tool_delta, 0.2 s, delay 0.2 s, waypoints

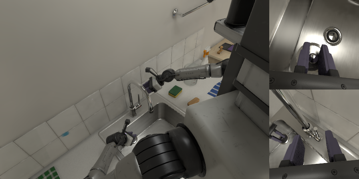R -5 744 770, -82 57 0, 3 5 100, 44. L -109 941 560, 46 71 54, 76 0 -64, 20. Base. Camera 1853, -7 69 72, 100 10 0

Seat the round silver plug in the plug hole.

R500500500 L501501502500500500481 B500501500
